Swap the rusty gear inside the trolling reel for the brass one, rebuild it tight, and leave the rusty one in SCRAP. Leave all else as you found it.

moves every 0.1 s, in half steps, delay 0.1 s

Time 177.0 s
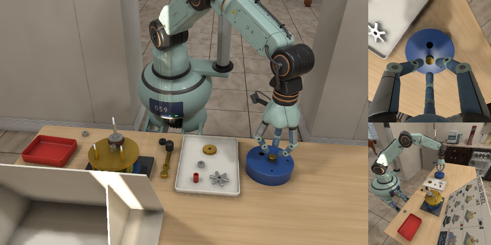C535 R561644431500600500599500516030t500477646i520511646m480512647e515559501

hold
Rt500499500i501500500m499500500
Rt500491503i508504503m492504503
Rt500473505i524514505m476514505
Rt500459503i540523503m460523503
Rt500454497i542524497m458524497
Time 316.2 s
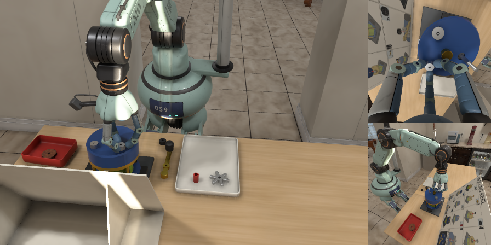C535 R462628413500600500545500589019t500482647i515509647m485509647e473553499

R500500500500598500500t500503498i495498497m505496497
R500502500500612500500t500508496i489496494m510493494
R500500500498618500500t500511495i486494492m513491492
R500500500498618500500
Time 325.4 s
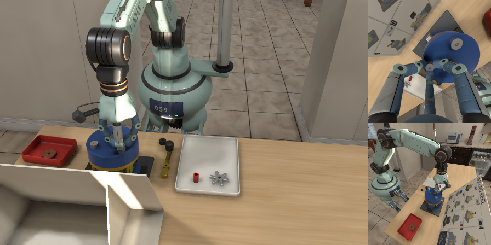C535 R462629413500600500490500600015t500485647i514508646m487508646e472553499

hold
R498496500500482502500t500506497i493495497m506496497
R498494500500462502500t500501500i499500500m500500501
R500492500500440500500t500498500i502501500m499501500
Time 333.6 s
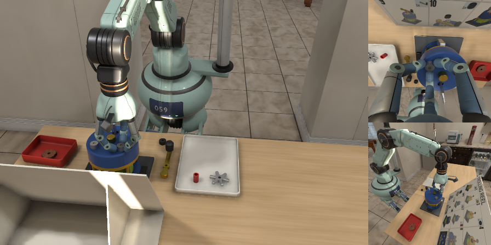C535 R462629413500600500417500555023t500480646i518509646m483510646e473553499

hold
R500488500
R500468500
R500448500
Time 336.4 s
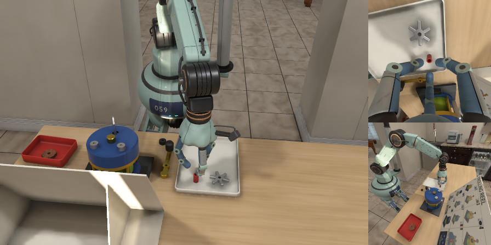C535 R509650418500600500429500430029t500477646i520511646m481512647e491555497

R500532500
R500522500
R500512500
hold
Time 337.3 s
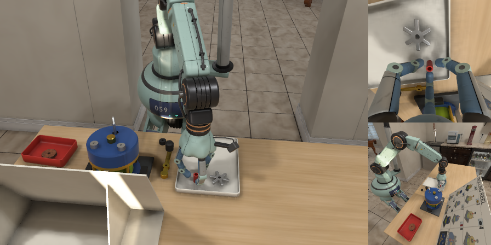C535 R509658418500600500429500430025t500479646i518510646m482510647e492558495

Rt500504500i496498500m504498500
Rt500504500i496498500m504498500
Rt500504500i496498500m505498500
Rt500504500i496498500m505497500
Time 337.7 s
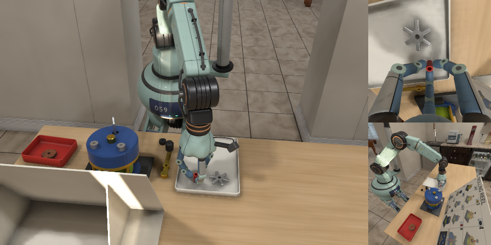C535 R509658418500600500429500430015t500484646i514508646m487508647e492558495

Rt500504500i496498500m505497500
Rt500501499i497499498m503498498
Rt500504497i493496496m507496495
Rt500508495i489494493m511494492
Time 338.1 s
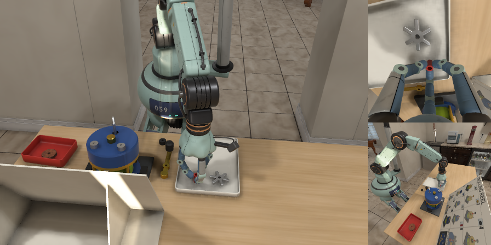C535 R509658418500600500429500430012t500485647i513507647m489507647e492558495

Rm510494494
R500486500
R500464500t500507497
R498434500500508500500i490495495
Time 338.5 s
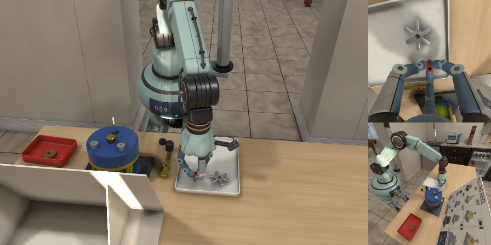C535 R509656418500600500429500430010t500486646i512506646m490506646e492557495

R494404501500518500500
R484388504500532500500
R475382506500544500500
R461388509502550500500
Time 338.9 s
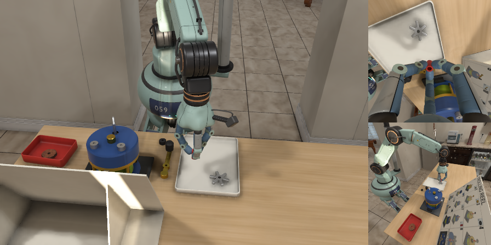C535 R506634419500600499417500444010t500486646i512506646m490506646e490551501

R445394511502554500500
R427408515500558500500
R412424520500560502500
R399442523500564502500
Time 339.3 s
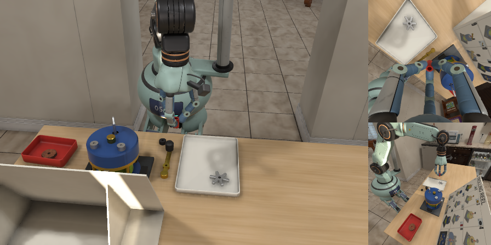C535 R493612422500600500402500483010t500486646i512506646m490506646e485544507

R390462523500564500500
R385478524500566500500
R383492525500566502500
R403510522500558502500
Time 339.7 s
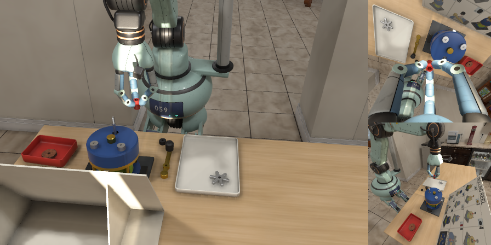C535 R472605426501600500403501526010t500486646i512506646m490506646e477539513

R432524516500546502500
R461528509500528502500
R484520502
R498510500
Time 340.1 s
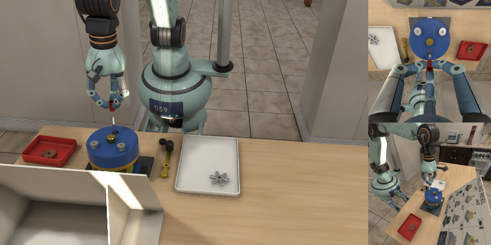C535 R455609430500600500419500558010t500486646i512506646m490506646e472539515

R502504500500500500500
Rm508494495
hold
hold
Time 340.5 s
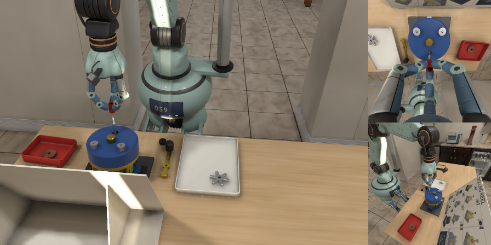C535 R455610430500600500419500559010t500486646i512506646m490506646e472539515

R500508500
R500520502
R501534504
R500544502
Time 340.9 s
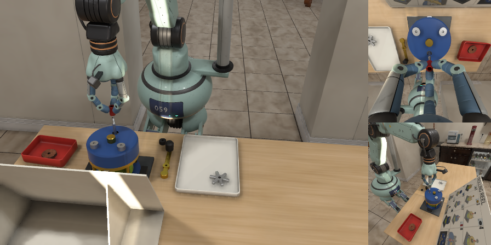C535 R455613430500600500419500558010t500486646i512506646m490506646e472539515

R500550500
R500552500
R500544500
R500530500
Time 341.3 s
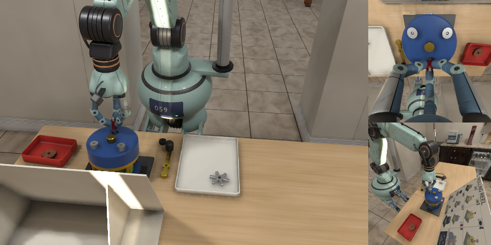C535 R455624430500600500419500559010t500486646i512506646m490506646e471540513

R500516500
hold
hold
Ri491495495
Rt500504499i496497498m504497498
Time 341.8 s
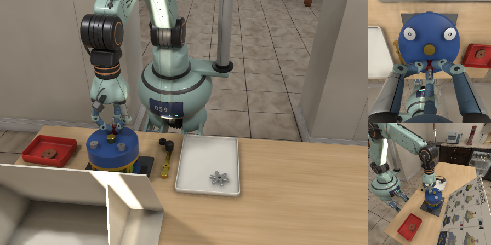C535 R455627430500600500419500559010t500486646i512506646m490506646e471541512

Rt500499500i501500500m499500500
Rt500498500i502501500m498501500
Rt500496500i503502500m496502500
Rt500488500i510506500m488507500
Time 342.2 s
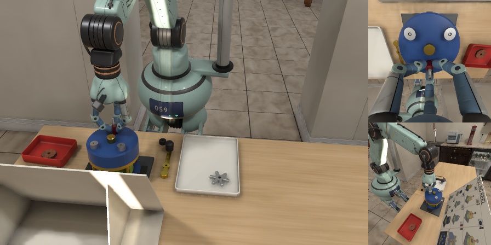C535 R455627430500600500419500559014t500484646i514507646m488507646e471541512

Ri510506500
Rt500493500i507505500
hold
hold
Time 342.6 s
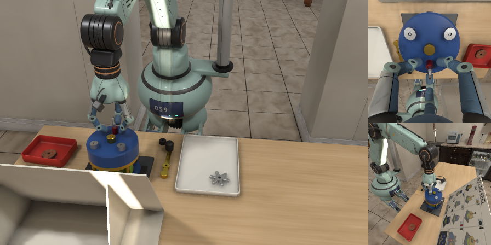C535 R455627430500600500419500559036t500473646i523513646m477513646e471541512

hold
R500486500
R500464500
R500444500
R500428500
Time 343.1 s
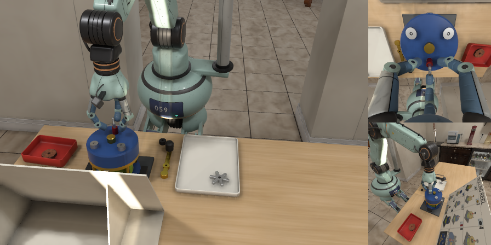C535 R455624430500600500419500559038t500473646i523513646m476513646e471540513

R510432498500484500500
R522452497500458500500
R541476493502432500500
R563488490502410500500
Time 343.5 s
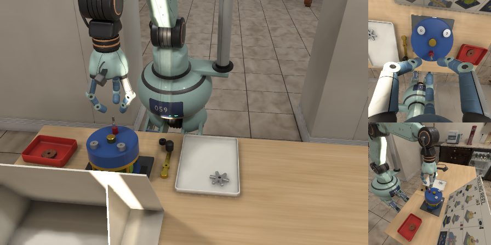C535 R457610430500600500411500546038t500473646i523513646m476513646e473538515

R581496488500396500500
R588500488500392500500
R589506486502390500500
R591510485502390500500
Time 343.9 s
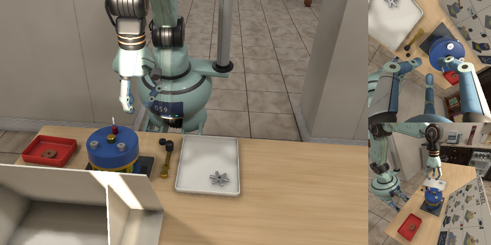C535 R474609428500600500404499474038t500473646i523513646m476513646e478538514

R589514486502392500500
R587518486502392498500
R585526487502392498500
R583532487500394500500
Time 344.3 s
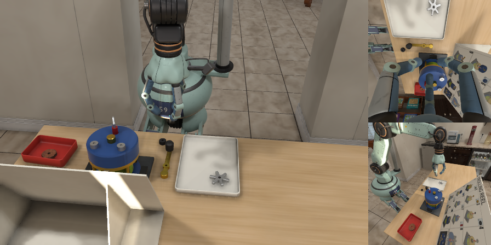C535 R491611425499600500446500416038t500473646i523513646m476513646e484541510

R579538488500394500500
R575546489502396498500
R570556490502396498500
R559566491500398500500
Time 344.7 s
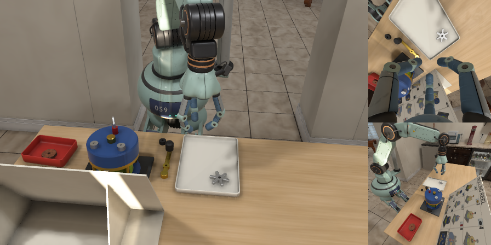C535 R511620422500600500533500406038t500473646i523513646m476513646e491546505

R548572493500400500500
R540580495502402500500
R526578496500404500500
R516574498500406498500
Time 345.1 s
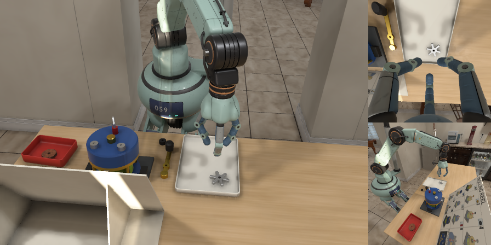C535 R522636420499600501589501454038t500473646i523513646m476513646e497552500

R508560500500416498500
R504544499500432500500
R502526500500456500500
R500508500500482500500
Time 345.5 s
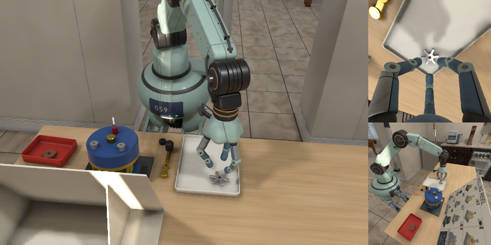C535 R525649420500600500599500515038t500473646i523513646m476513646e498557497

hold
R500500500500500500500
hold
R500512500
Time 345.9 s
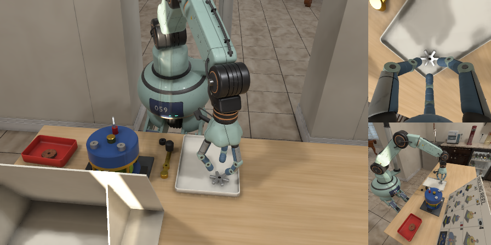C535 R525650420500600500597500523038t500473646i523513646m476513646e498557497

R500528500
R500538500
R500538498
R500530500
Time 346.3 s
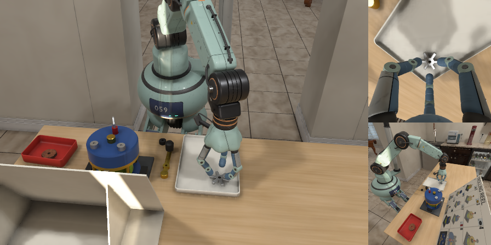C535 R525656420500600500597500523038t500473646i523513646m476513646e499559495

R500522500
R500514500
hold
Ri500500501
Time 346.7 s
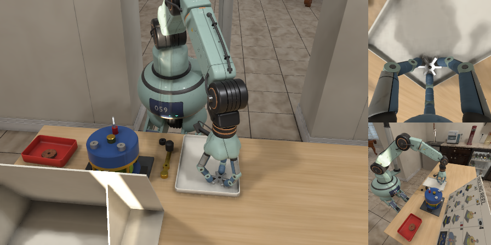C535 R525660420500600500597500523037t500473646i523513646m477513646e499561494

Rm500500501
hold
Rt500504500i496498500m504498500
Rm504498500
Rt500504500i496498500m504498500
Rt500504500i496498500m504498500
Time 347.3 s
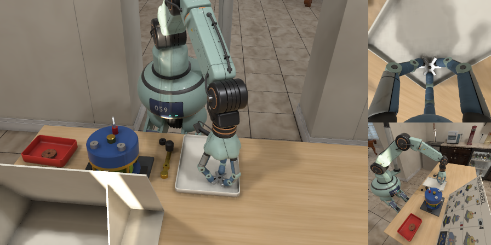C535 R525660420500600500597500523031t500477646i520512646m479512646e499561494

Rt500505500i496498500m504498500
Rt500499500i496497500m502499500
R500504500t500502499i497498499m503498499
Rt500506497i493495496m508496496
Rt500511496i489494494m512494494
Ri488493494m512493494
R500490500
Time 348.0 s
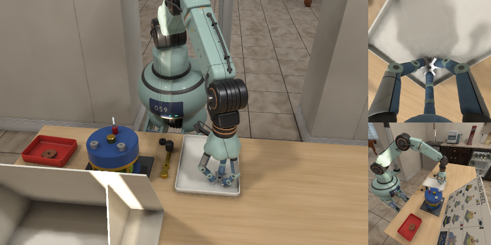C535 R525660420500600500597500523025t500479646i518510646m482510646e499561494

R500470500
R498436500500494500500
R492406502500486500500
R482388502500478500500
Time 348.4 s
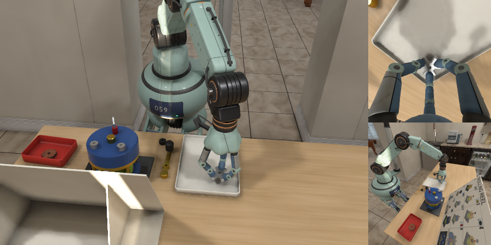C535 R524654420500600500597500525024t500480646i517510646m482510646e499558496

R468386503500472500500
R452394507500468500500
R434400509502466502500
R419414512502466502500
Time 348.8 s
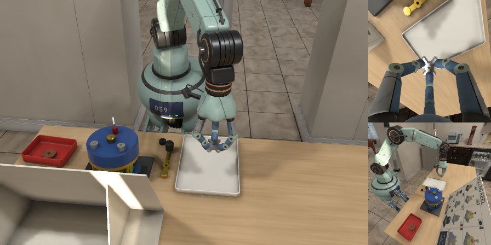C535 R518629421500600499590500544024t500480646i517510646m482510646e494549503

R407430513500468500500
R395444516500468500500
R387456516502468502500
R385472516502468502500
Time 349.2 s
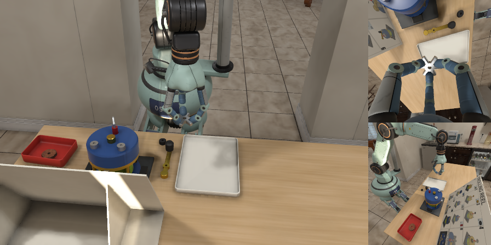C535 R497613424501600499576500565024t500480646i517510646m482510646e486542510

R383482516500466500500
R381488519500466502500
R381496519500466502500
R403510514500470502500
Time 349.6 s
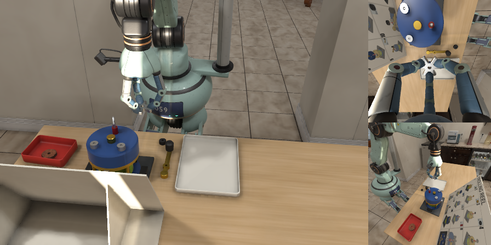C535 R475609427501600500560500580024t500480646i517510646m482510646e477539514

R428526510500476502500
R460530505500484502500
R486520501
R498510500
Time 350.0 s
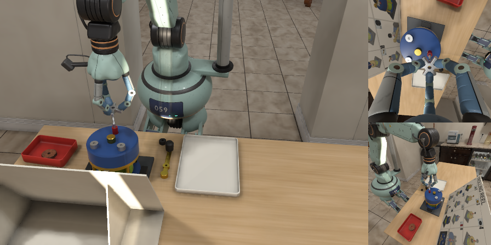C535 R455613430500600500541500591024t500480646i517510646m482510646e472539515

hold
hold
hold
R500510500t500509496i490493495m511495495
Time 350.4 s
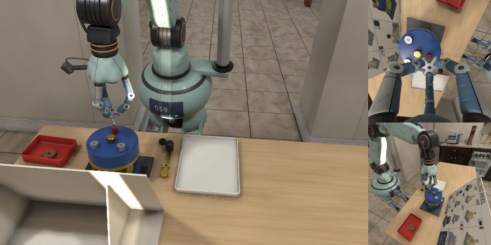C535 R455614430500600500541500591024t500480646i517510646m482510646e472539515

R500522500
R500532498
R500534498
R500530500
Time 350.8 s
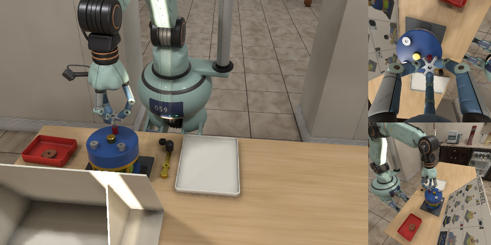C535 R455619430500600500541500591024t500480646i517510646m483510646e472539514

R500524502
R500514502
hold
R500500500
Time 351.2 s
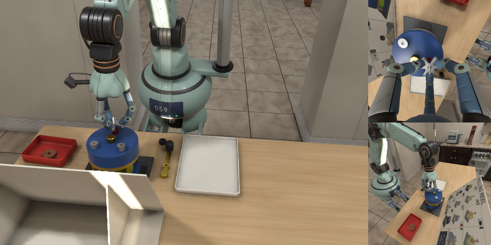C535 R455623430500600500541500591024t500480646i517510646m483510645e471540513

hold
R500500500500504500500
R500500500500526500500
R500500500500554500500i488494494m510493495
R500500500500584500500
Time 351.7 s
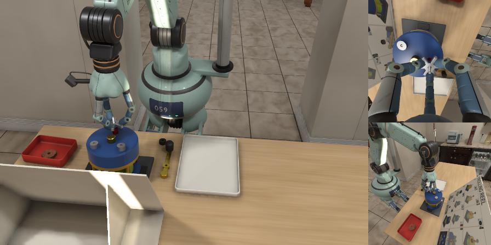C535 R455623430500600500554500584024t500480646i518510646m483510645e471540513

R500500500500604500500
R500500500500610500500
R500500500498614500500
R500500500498614500500
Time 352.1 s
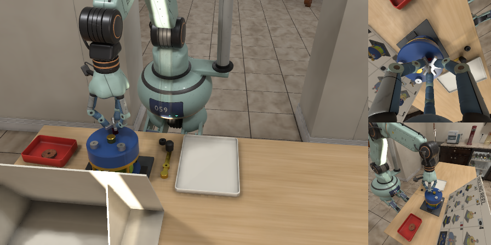C535 R455623430500600500597500523024t500480646i517510646m483510645e471540513

R502500500500614500500
R500502500500614500500
R500500500498614500500
R500500500498614500500
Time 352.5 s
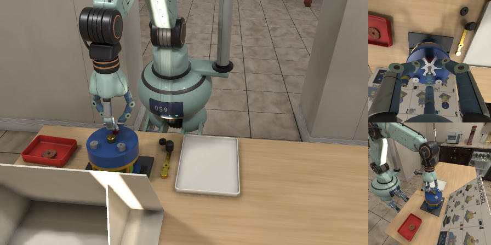C535 R455623430500600500581500442024t500480646i517510646m483510645e471540513

R500500500498616500500
R500500500500614500500
R500500500500614500500
R500500500498612500500
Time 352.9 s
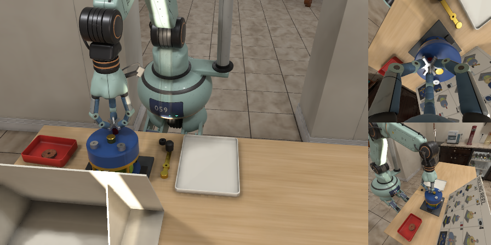C535 R455623430500600501508501400024t500480646i517510645m483510645e471540513

R500500500498614500500
R500500500498614500500
R500500500498612500500
R500500500498614500500
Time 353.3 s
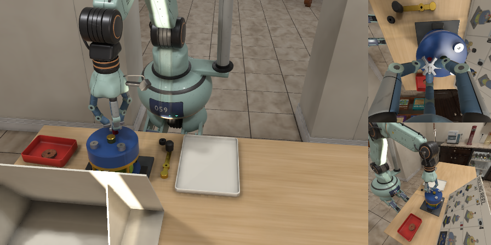C535 R455624430500600500430500429024t500480646i517510646m483510646e471540513

R500500500498614500500
R500500500498614500500
R500500500500614500500
R500500500500616500500
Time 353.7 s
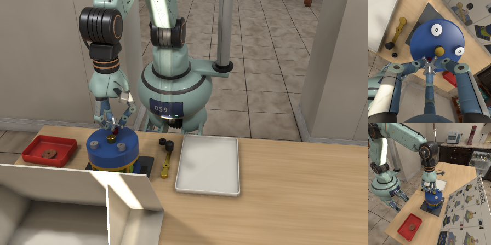C535 R455624430500600500400500507024t500480646i517510646m483510646e471540513

R500500500498614500500
R500500500498614500500
R500500500498614500500
R500500500500614500500
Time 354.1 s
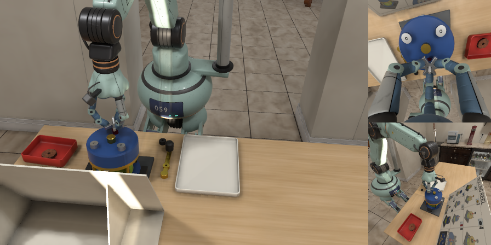C535 R455624430500600500432500573024t500480646i517510646m483510646e471540513

R502500500500606500500
R502500500500568500500
hold
hold
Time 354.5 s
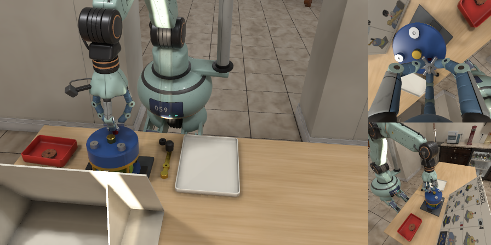C535 R455624430500600500498500600024t500480646i517510646m483510645e471540513

R500500500500500502500
hold
R500500500500500500500
Rt500506497i492495496m508495496
